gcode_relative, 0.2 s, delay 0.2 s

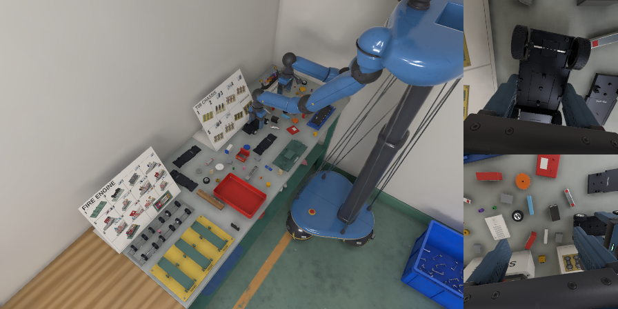R 504 7 211, 0 0 -100, 0 100 0, 94. L 575 170 44, 0 0 -100, -99 11 0, 65. Base. Camera -119 1343 1444, 37 -50 -78, -80 -60 0

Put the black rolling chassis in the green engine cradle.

T2 G91 G1 X-9.1 Y4.4 Z15.6 A0.0 B-0.3 C-8.8 S55.4
